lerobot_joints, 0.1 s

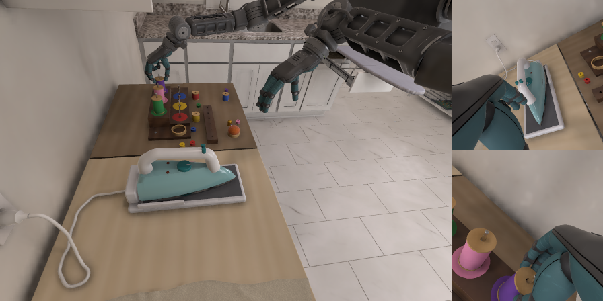R joints 27 49 -26 76 44 -52 14, 627 -465 115, 1 -1 -100, 100 -9 1, 33, tips 15 22 124, 24 70 125, 7 71 125, -10 43 58. L joints 78 39 -94 136 38 -93 97, 395 60 254, 0 0 -100, -100 0 0, 96, tips 15 12 123, 21 -106 124, 4 -106 125, -13 -107 122. Torso joints 550. Base. Camera 778 494 567, -34 -65 -68, -91 42 6
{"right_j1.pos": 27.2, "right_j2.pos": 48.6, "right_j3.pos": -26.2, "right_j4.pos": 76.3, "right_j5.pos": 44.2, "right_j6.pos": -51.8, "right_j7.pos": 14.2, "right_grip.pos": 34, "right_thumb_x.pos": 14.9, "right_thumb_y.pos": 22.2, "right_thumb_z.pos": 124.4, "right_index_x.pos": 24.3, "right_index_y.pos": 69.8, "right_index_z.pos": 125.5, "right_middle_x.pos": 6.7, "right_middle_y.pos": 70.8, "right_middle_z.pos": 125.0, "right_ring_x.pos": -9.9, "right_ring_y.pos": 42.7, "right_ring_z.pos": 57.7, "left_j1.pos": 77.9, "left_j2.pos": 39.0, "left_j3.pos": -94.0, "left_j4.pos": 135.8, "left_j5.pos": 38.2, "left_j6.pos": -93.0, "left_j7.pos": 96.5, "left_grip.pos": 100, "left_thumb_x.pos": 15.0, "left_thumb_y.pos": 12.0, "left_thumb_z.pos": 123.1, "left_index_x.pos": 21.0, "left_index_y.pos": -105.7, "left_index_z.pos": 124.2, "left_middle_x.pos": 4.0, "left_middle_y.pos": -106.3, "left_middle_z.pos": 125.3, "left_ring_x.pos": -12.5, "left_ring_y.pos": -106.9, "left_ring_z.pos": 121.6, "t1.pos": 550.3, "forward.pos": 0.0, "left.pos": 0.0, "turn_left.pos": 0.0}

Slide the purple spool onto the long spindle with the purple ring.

{"right_j1.pos": 27.2, "right_j2.pos": 48.6, "right_j3.pos": -26.2, "right_j4.pos": 76.3, "right_j5.pos": 44.2, "right_j6.pos": -51.7, "right_j7.pos": 14.3, "right_grip.pos": 38, "right_thumb_x.pos": 14.9, "right_thumb_y.pos": 19.2, "right_thumb_z.pos": 124.4, "right_index_x.pos": 23.7, "right_index_y.pos": 72.8, "right_index_z.pos": 125.4, "right_middle_x.pos": 6.7, "right_middle_y.pos": 73.3, "right_middle_z.pos": 125.0, "right_ring_x.pos": -9.9, "right_ring_y.pos": 41.9, "right_ring_z.pos": 58.2, "left_j1.pos": 78.0, "left_j2.pos": 39.1, "left_j3.pos": -94.0, "left_j4.pos": 135.8, "left_j5.pos": 38.3, "left_j6.pos": -93.0, "left_j7.pos": 96.5, "left_grip.pos": 100, "left_thumb_x.pos": 15.1, "left_thumb_y.pos": 12.0, "left_thumb_z.pos": 123.1, "left_index_x.pos": 21.1, "left_index_y.pos": -105.7, "left_index_z.pos": 124.2, "left_middle_x.pos": 4.0, "left_middle_y.pos": -106.3, "left_middle_z.pos": 125.3, "left_ring_x.pos": -12.5, "left_ring_y.pos": -106.9, "left_ring_z.pos": 121.6, "t1.pos": 550.3, "forward.pos": 0.0, "left.pos": -0.1, "turn_left.pos": 0.0}
